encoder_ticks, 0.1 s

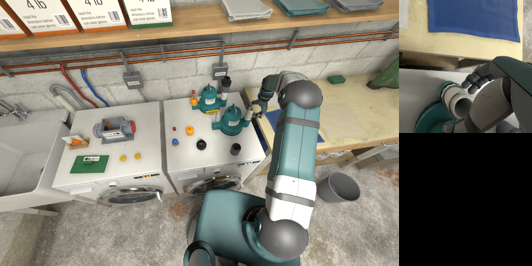R joints -2 58 71 51 106, 689 47 143, 14 58 -80, -20 -78 -60, 62, tips 15 8 125, 21 85 125, 4 85 126. Torso joints 792. Base. Head 15 58. Camera 7 191 879, 51 14 -85, 26 -97 0
2028,2711,2851,2634,3250,62,15,8,125,21,85,125,4,85,126,792,0,0,2048,2219,2708

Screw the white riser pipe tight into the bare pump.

2035,2751,2770,2671,2895,62,15,8,125,21,85,125,4,85,126,792,0,0,2048,2218,2707
